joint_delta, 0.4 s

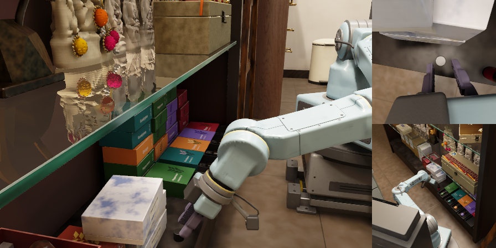R joints -62 98 -78 74 80 50 -11, 697 273 30, 52 -14 -84, -26 -96 0, 32. Torso joints 17. Base. Camera 875 783 417, -31 -90 -31, -94 33 0

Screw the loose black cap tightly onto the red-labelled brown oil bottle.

R483536492516572417514497 B500500500
